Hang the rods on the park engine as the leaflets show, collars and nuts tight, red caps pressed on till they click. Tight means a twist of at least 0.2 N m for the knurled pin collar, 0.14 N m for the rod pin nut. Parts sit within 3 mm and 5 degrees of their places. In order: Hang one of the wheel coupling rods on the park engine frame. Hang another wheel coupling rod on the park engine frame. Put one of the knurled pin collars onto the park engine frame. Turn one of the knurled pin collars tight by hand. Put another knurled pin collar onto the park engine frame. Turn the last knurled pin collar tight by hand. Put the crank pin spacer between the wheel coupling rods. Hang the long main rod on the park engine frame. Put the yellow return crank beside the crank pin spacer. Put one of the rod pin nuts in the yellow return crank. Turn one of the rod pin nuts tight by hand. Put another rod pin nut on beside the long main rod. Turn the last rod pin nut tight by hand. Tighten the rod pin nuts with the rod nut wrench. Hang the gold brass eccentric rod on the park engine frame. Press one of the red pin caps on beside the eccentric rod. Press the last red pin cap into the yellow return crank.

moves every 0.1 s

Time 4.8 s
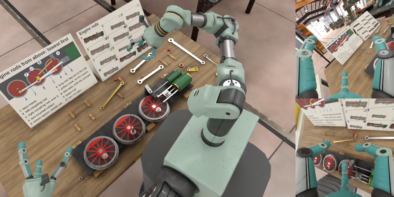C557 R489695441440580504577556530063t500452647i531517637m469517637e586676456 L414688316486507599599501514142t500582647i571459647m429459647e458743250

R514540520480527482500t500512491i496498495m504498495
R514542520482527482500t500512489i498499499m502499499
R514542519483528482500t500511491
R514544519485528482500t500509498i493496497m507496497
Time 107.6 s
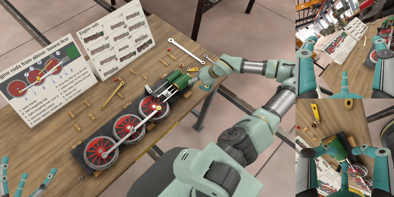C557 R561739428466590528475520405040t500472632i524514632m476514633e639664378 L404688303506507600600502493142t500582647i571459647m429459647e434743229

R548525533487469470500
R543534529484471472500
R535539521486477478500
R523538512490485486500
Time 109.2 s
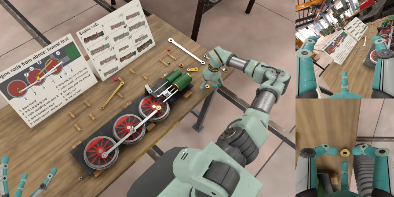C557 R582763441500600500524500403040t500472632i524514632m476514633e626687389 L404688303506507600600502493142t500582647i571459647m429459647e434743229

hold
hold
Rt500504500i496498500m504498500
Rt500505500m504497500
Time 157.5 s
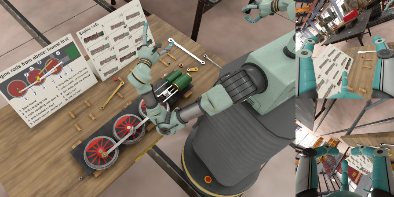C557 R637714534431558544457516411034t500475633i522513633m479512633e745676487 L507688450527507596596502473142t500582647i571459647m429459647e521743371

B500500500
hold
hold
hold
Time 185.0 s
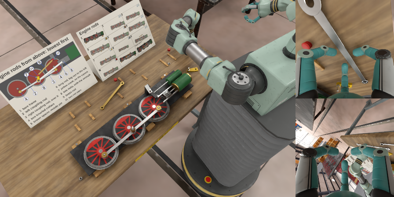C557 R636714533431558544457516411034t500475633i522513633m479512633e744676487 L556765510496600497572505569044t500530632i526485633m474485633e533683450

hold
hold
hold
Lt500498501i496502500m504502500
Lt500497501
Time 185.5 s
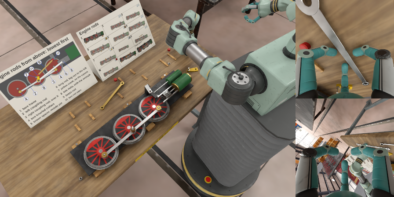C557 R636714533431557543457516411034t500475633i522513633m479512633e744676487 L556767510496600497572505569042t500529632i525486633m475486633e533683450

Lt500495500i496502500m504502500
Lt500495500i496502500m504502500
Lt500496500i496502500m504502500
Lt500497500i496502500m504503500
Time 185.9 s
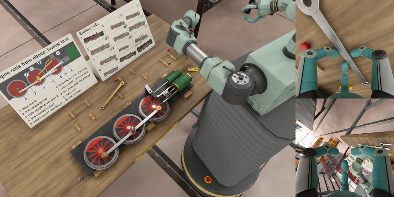C557 R636714533431558544457516411034t500475633i522513633m479512633e744676487 L556767510496600497572505569032t500524633i521488633m479488633e533683450

Lt500497500i496503500m504503500
Lt500497500i496503500m504503500
Lt500496500i496503500m505502500
Lt500496500i496503500m500499500
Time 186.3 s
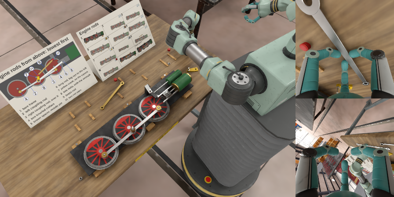C557 R636714533431558543457516411034t500475633i522513633m479512633e744676487 L555767510496600497572505569023t500520633i516491633m484491633e533683450

Lt500496500i495503500m499499500
L500499499t500501500
L500500498i495504499
L500501498i495504499
Li495504499
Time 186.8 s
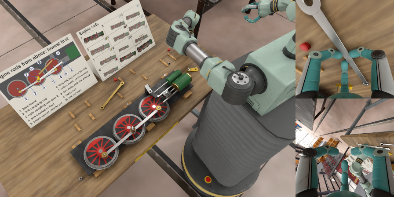C557 R636714533431558543457516411034t500475633i522513633m479512633e744676487 L555767510496600497572505569021t500521633i511492634m483490633e533683450

Li495504499
L501501499i495504499
Li495505499
Li495505499
Li495505499
L501502498t500496498i496505496m504503497
Lt500490495i489508490m512507492
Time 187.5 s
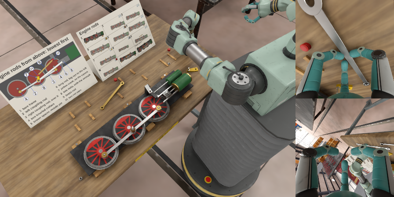C557 R636714533431558544457516411034t500475633i522513633m479512633e744676487 L555767510496600497572504569018t500522633i507494634m483490633e533684450

L501501498t500485491i484512483m517510487
Lt500485491i483513482m516509488
L500500497t500484491m511510491
Li485513484m511509491
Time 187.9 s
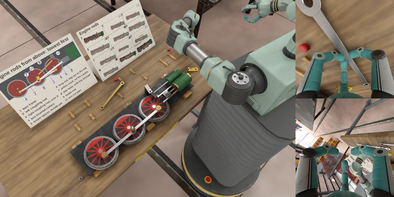C557 R636714534431558543457516411034t500475633i522513633m479512633e744676487 L556767511496600497572504569011t500520631i504493632m491492628e533684450

Lt500485492
hold
hold
L499496498
L499492498
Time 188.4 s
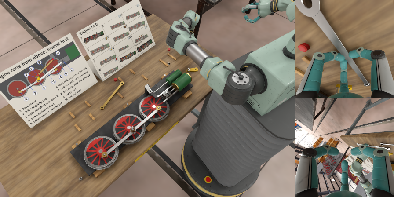C557 R636714533431557544457516411034t500475633i522513633m479512633e744676487 L556767510497600497572504569010t500519631i504493632m491492629e533684450

L499486498
L499478499500500500500
L498468495500498500500
L496459489500496500500
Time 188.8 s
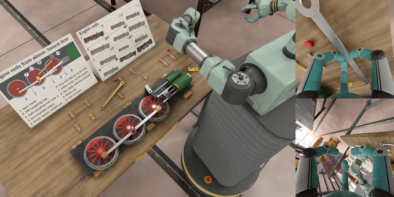C557 R636714534431558543457516411034t500475633i522513633m479512633e744676487 L555762510496600497572505569010t500519632i504493632m491492629e532680450

L491452477500491500500t500485491i486514485
L485449466501487500500
L480452454501483500500
L477457447501480500500
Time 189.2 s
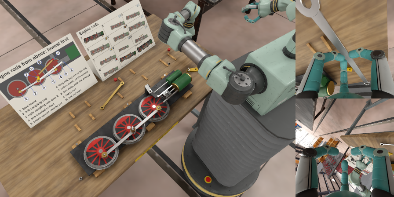C557 R636714534431557543457516411034t500475633i522513633m479512633e744676487 L552749503496600497565505576010t500519632i504493632m491492629e522669442

L475463442501478500500
L474468440501476500500
L473472438501476499500
L473475437501475499500
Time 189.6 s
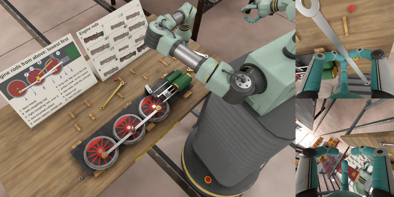C557 R636714533431557543457516411034t500475633i522513633m479512633e744676487 L543736483497600498541503591010t500519632i504493632m491492629e508661426

L473479436500475499500
L472481435500475500500
L472484435500475500500
L472485435500475500500
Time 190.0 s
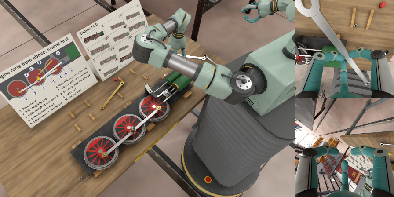C557 R636714533431557543457516411034t500475633i522513633m479512633e744676487 L534730462498600499514502599010t500519632i504493632m491492629e497658405

L472488435500474500500
L472489434501474500500
L472491434501474500500
L472493434501475499500t500485490i487515485
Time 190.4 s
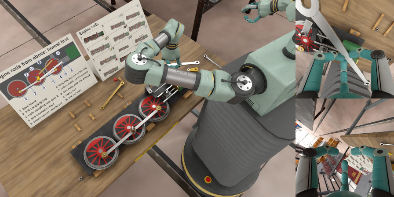C557 R636714533431557543457516411034t500475633i522513633m479512633e744676487 L525727441498600499485500599010t500519632i504493632m491492629e491659380

L472495435500475499500
L472497435500475500500
L473499435500474500500
L473501435500474500500
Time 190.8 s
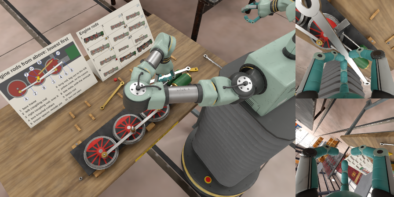C557 R636714533431557543457516411034t500475633i522513633m479512633e744676487 L516726422499600500461500592010t500519632i504493632m491492629e492665354

L473505435500474499500
L473509436500475500500
L474516439500477500500
L477522445500479500500
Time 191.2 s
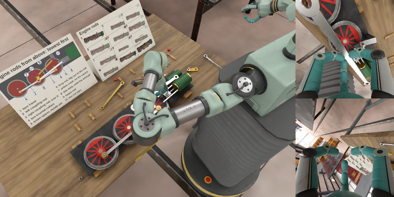C557 R636714533431557544457516411034t500475633i522513633m479512633e744676487 L507729402500600501436500577010t500519632i504493632m491492629e500674329

L483525459499484500500
L490524474499490500500
L495517487
hold
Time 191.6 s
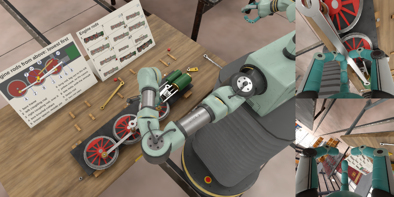C557 R636714533431558544457516411034t500475633i522513633m479512633e744676487 L502737389501600500424500565010t500519632i504493632m491492629e507679318

hold
hold
hold
Li488516486
hold
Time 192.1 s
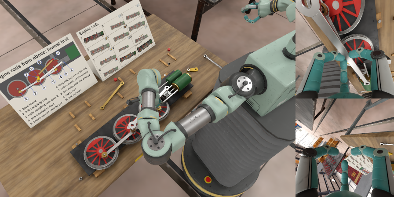C557 R636714533431558544457516411034t500475633i522513633m479512633e744676487 L501739388500600500423500564010t500519632i504494632m491492629e507679318

hold
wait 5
L502498500
hold
hold
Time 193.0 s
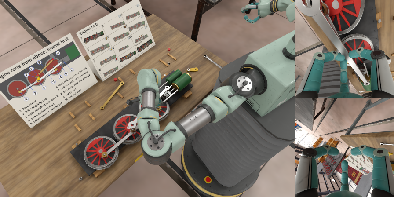C557 R636714533431558544457516411034t500475633i522513633m479512633e744676487 L501739388500600500423500564010t500519632i504494632m491492629e507679318

L502498500
hold
hold
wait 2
L501498499501500499500
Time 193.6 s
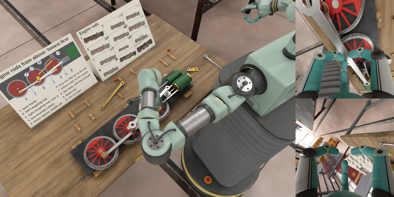C557 R636714533431558544457516411034t500475633i522513633m479512633e744676487 L502739388500600500423500564010t500519632i504494632m491492629e507679318

L501499499
L501501499
L501504499t500484489i488517486e500504502
L501505499
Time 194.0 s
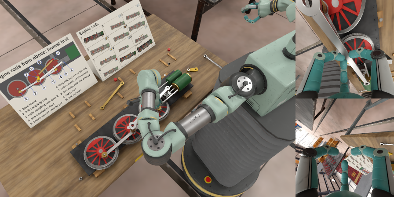C557 R636714533431558544457516411034t500475633i522513633m479512633e744676487 L502740388502600501423501564010t500519632i504494632m492492629e508679318

L500505499
L501505499
L501505499
L501505499
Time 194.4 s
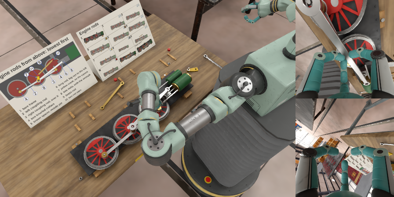C557 R636714533431558544457516411034t500475633i522513633m479512633e744676487 L502742388501600501423501564010t500519632i504494632m492492629e508680318

L501505499
L501505499
L501506499
L501506500
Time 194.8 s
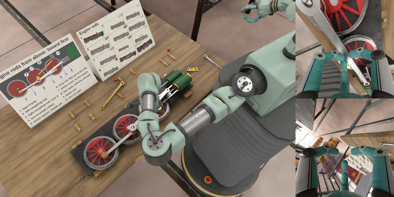C557 R636714533431558544457516411034t500475633i522513633m479512633e744676487 L502745388501600501423501564010t500519632i504494632m492492629e508680318

L501506500
L501505500
L501505499
L501505499
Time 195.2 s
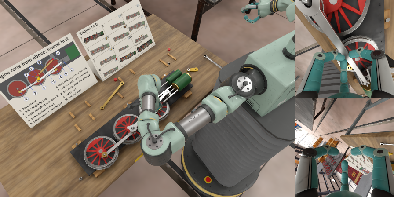C557 R636714533431558544457516411034t500475633i522513633m479512633e744676487 L502747388501600501423501564010t500519632i504494632m492492630e507680318

L501504499
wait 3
Lt500487492i489510490m508507492
Lt500496497i497505497m503503497
L501499499t500501500i501500500m499500500
Lt500502500i502499500m498499500
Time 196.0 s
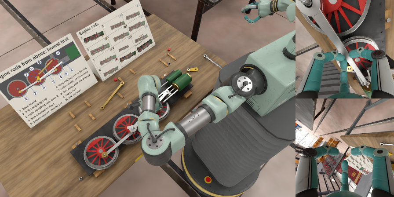C557 R636714533431558544457516411034t500475633i522513633m479512633e744676487 L502748388501600501423501564011t500520632i505493633m491492630e507680318

Lt500503500i503499500m497498500
L500498499t500504500i504499500m496498500
Lt500512500i520492500m488494502
Lt500510500i524491499m487495502
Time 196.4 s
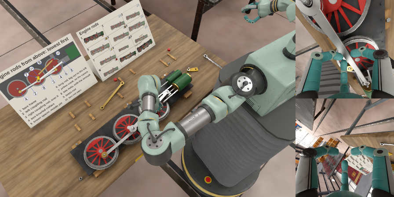C557 R636714533431558544457516411034t500475633i522513633m479512633e744676487 L502748388501600501423501564022t500526632i510491633m487490630e507680318

L501498500t500505500i519493499m489496502
L501498500t500498500i507498500
Li500500501m497499501
Li498501501
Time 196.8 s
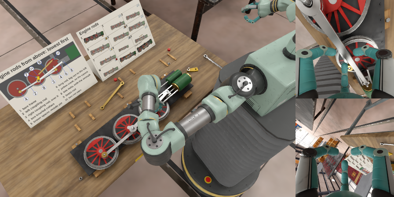C557 R636714533431558544457516411034t500475633i522513633m479512633e744676487 L502748388501600501423501564044t500530632i527485632m476486632e507680318

Li498501500
hold
hold
L501491499
L501482499
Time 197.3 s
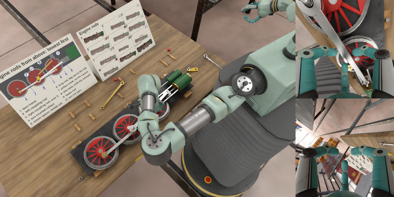C557 R636714533431558544457516411034t500475633i522513633m479512633e744676487 L502747388501600501423501564042t500529632i525485632m475485632e507680318

L503473502500501500500
L506468507500502500500t500502500i502499500m497499500
L512463518501505500500
L518461528503507500500t500502500m498499500
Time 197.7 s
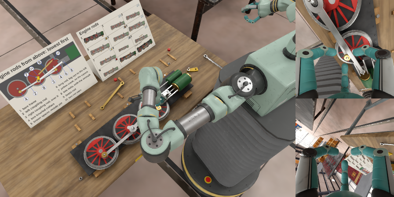C557 R636714533431558544457516411034t500475633i522513633m479512633e744676487 L504736392501600501425500566046t500531632i527485632m473485632e506678320

L524463537504509501500
L529467543505510501500
L532472546505511501500
L534476548506511501500
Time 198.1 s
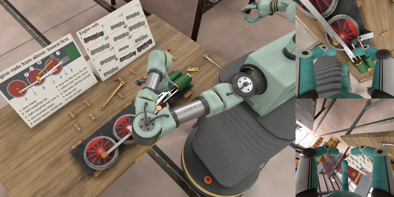C557 R636714533431558544457516411034t500475633i522513633m479512633e744676487 L513726406500600506433495574047t500531632i527484632m473484632e499672332

L536480549505512501500e479471557
L537483549504512501500e482468563
L538487549503512502500
L538490549502512502500
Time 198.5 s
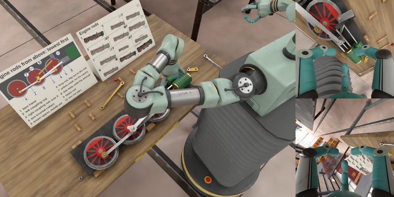C557 R636714533431558544457516411034t500475633i522513633m479512633e744676487 L525721423499599510444491582047t500531632i527484633m473484632e493663351

L539494550501512501500
L540497550500513501500
L540502549499513500500
L541505548498513500500
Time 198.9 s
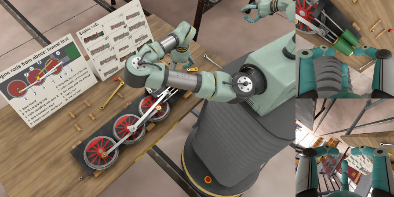C557 R636714533431558544457516411034t500475633i522513633m479512633e744676487 L537720439499600510457491590047t500531632i527484633m473484632e491656377

L541510547496512500500
L541514546495512500500e521498581
L540520545495512500500e525503577
L538526542494511500500
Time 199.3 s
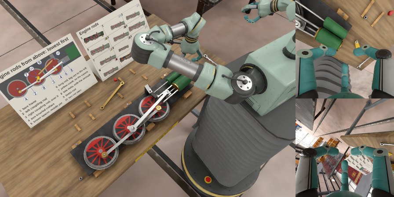C557 R636714533431558544457516411034t500475633i522513633m479512633e744676487 L551725455500600503469497595047t500531632i527484633m473484632e497655404

L536534538494510500500
L533540534495509499500
L528546528496508499500
L522551523497507499500
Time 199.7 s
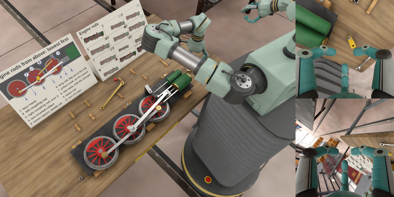C557 R636714534431558543457516411034t500475633i522513633m479512633e744676487 L560737465501600497478503598047t500531632i527484633m473484632e506662424

L516552516
L511550510499503500500
L506542505
L503532502
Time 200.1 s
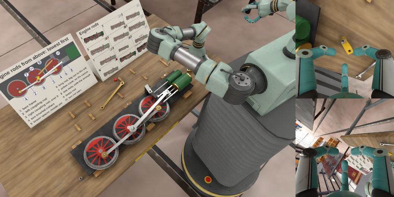C557 R636714533431558543457516411034t500475633i522513633m479512633e744676487 L565754470501600495483505598047t500531632i527484633m473484632e511673432

L501519500
hold
hold
hold
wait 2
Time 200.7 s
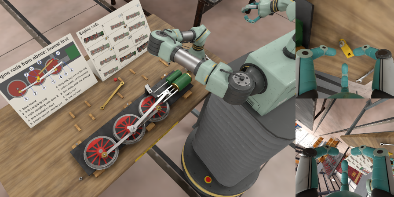C557 R636714533431558544457516411034t500475633i522513633m479512633e744676487 L565759470501600495483505598047t500531632i527484633m473484632e512676432

hold
L499499497
hold
hold
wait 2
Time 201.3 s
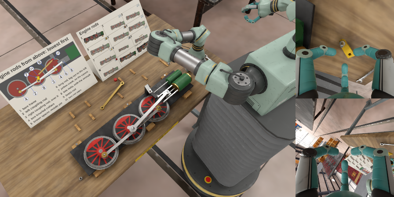C557 R636714533431558543457516411034t500475633i522513633m479512633e744676487 L565759470501600495483505598047t500531632i527484633m473484632e512677432

L499507499
L498515499501501500500
L498522498
L498522498
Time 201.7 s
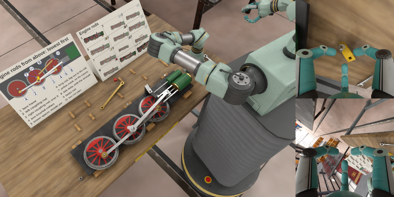C557 R636714533431558543457516411034t500475633i522513633m479512633e744676487 L564764470500600495483505599047t500531632i527484633m473484632e512679432

L499515498
hold
L500502499
hold
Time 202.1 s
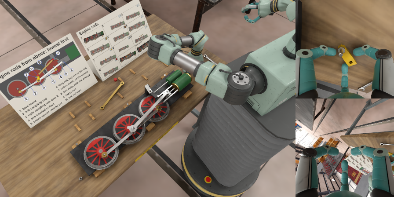C557 R636714533431558543457516411034t500475633i522513633m479512633e744676487 L564767470500600496484504599047t500531632i527484633m473484632e512682432

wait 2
Lt500496500i496502500m504502500
hold
Li496502500m504502500
Lt500494500i496502500m504503500
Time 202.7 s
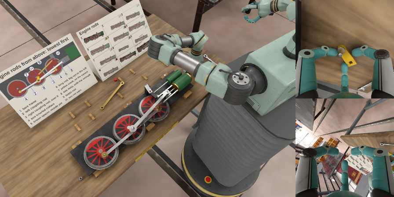C557 R636714533431558544457516411034t500475633i522513633m479512633e744676487 L564767470500600496484504599040t500528632i524486632m476486632e512682432

Li496502500m504503500
Li496503500m504503500
Lt500502500i496503500m499500500
Li496503500m499500500
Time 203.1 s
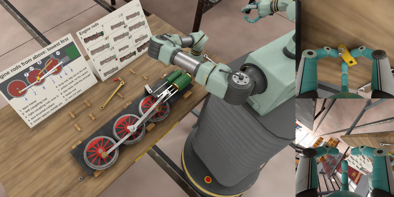C557 R636714533431558544457516411034t500475633i522513633m479512633e744676487 L564767470500600496484504599032t500524633i520488633m479488633e512682432

L500500499t500499499i497502498m504502498
L500501499t500492496i491505493m512507493
Lt500486493i485509488m518510488
Lt500486492i485509488m517510488
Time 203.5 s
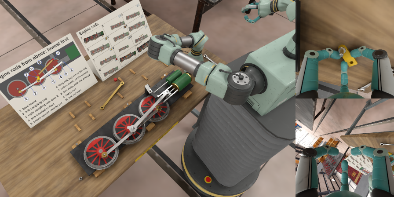C557 R636714533431558543457516411034t500475633i522513633m479512633e744676487 L564767470500600496484504599023t500524632i513490629m486489630e512682432

L500500498t500484492i488510492m512512491
Lt500483491i494510495m505511496
Lt500484492i496511497m501511499
Lt500484491i496512496m500512498
